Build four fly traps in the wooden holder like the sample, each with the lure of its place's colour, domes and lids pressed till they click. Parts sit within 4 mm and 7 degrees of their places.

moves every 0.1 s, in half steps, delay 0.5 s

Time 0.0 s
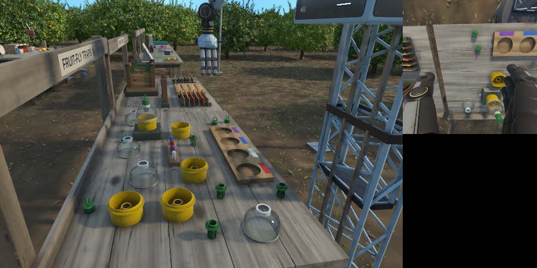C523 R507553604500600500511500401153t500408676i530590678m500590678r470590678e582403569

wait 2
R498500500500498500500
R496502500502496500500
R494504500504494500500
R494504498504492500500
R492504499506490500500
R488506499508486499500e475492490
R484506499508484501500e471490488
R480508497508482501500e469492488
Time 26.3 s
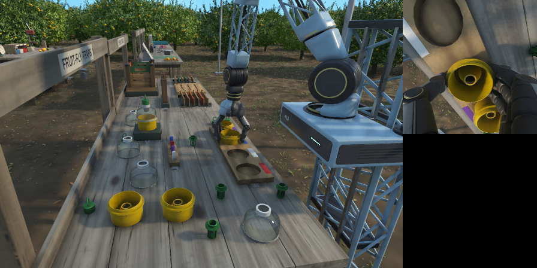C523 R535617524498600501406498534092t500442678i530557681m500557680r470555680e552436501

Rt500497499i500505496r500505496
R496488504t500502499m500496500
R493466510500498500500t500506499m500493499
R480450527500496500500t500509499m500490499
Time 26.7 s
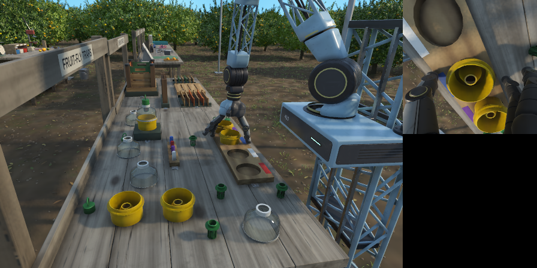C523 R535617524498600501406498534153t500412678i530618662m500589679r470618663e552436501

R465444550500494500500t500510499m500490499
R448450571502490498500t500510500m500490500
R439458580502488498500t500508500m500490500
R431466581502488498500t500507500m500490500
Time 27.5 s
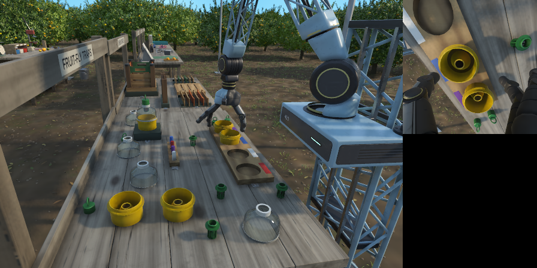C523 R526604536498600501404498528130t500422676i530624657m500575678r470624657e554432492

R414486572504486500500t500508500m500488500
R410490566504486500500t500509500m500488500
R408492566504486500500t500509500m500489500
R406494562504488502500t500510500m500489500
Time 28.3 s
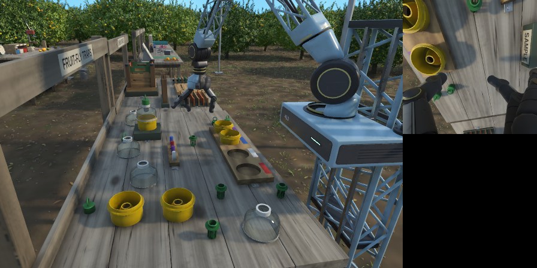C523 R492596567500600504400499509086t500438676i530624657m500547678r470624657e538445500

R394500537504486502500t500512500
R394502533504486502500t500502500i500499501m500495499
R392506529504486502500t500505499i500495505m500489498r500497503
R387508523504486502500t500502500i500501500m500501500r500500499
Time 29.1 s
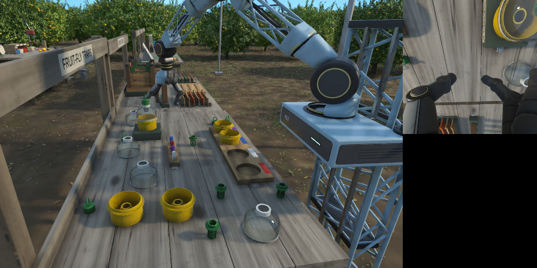C523 R450595586500600507401501489055t500457676i530624657m500535678r470624657e518470510

R412518506502490502500t500501500
R426520503502492502500
R448520501502494502500
R468518502
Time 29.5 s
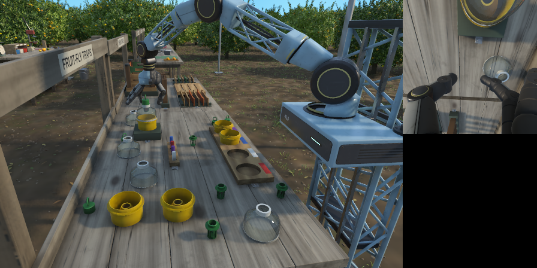C523 R427597590499600509402501480052t500460676i530622659m500535678r470624657e509490514

R486510501
hold
hold
R500516498500498502500
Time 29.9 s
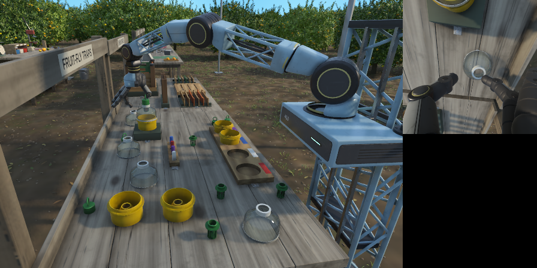C523 R409601590499600510404501473052t500461676i530622659m500537678r470625657e503512518

R498532496500498504500t500501500i500503497m500499500
R498534496t500505500m500495500
R500522498t500508500m500492500
R500512500t500511500i500503497m500489500
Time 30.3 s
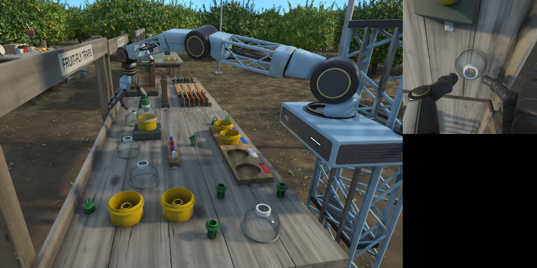C523 R407603591498599510404501473052t500461676i530622659m500537678r470625657e502515519

Rt500511500m500489500
R500500500t500502500i500503497m500496499r500499501
Rt500503499i500501499m500493498r500495504
Ri500499501m500493497r500493506
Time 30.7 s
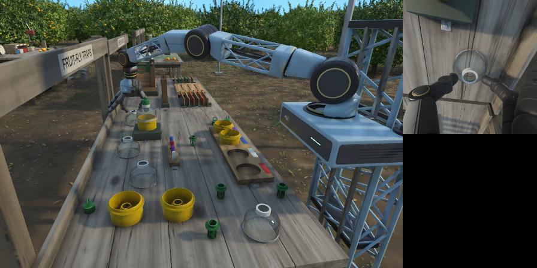C523 R406608590496599510404499472048t500463676i530622660m500534678r470625657e502516518

Rt500508498i500498502m500489497r500492506
R500496500i500497502r500492506
R502478500t500509498i500496503m500489497r500492506
R508458499i500496503m500487497r500493505
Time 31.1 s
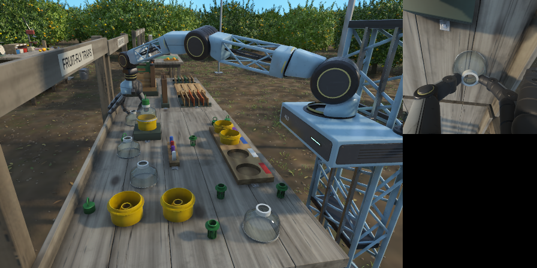C523 R406609590496599510404499472035t500470676i530621661m500528678r470624657e502516519

R530450500t500509497i500494504m500486496r500492505
R554458501t500509497i500493504m500484495r500493505e519402479
R574466501t500510497i500493504m500483495r500492504
R588470498t500511497i500492505m500482494r500493504
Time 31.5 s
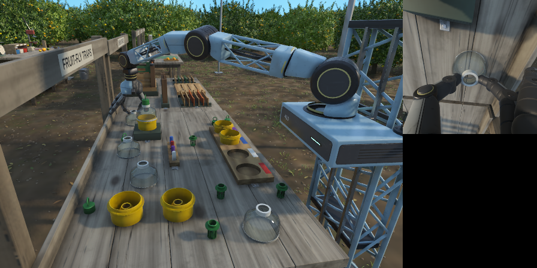C523 R406609590496599510404499472033t500471676i530617664m500527678r470615665e502515518

R598472496i500492505m500481494
R608476495i500492505r500494503
R612478491
R614480489i500496502r500495502
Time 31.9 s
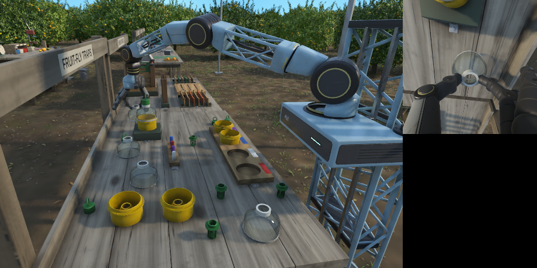C523 R414600590496599510404499472032t500471676i530610668m500527678r470606671e506496515

R613480485
R613482479
R611482477i500498501
R611484473
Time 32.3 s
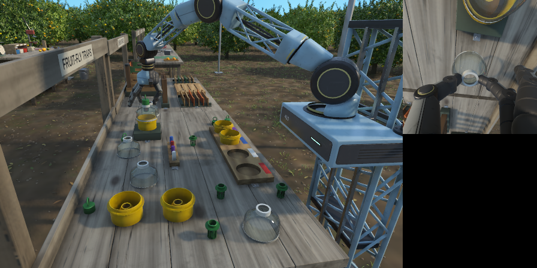C523 R435595590495599511404499472032t500471676i530601674m500526678r470599675e516474512

R610486471
R608488465500502496500
R608488463e550446471
R608490459e552448471
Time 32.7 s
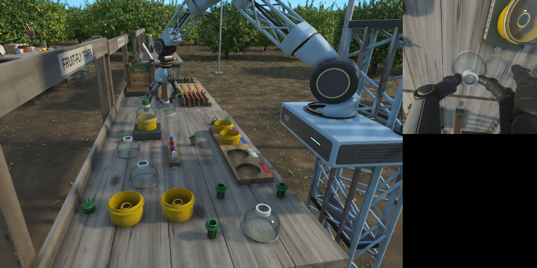C523 R458591586495599511404498472032t500471676i530598675m500526678r470595676e529457508

R607492455e556452472
R605492453e558454472
R601494449e556458470
R599496446e554460470
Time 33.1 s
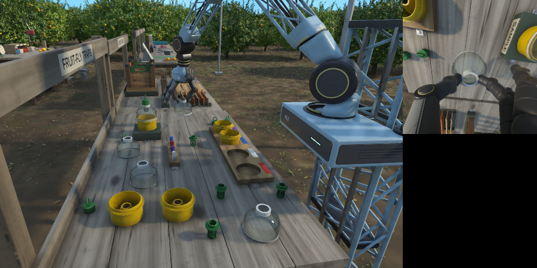C523 R481589580496599511404499472032t500471676i530597676m500526678r470595676e541444503

R597500444e552464471
R587504446e547470475
R573510453e537480482
R552516465e519490491
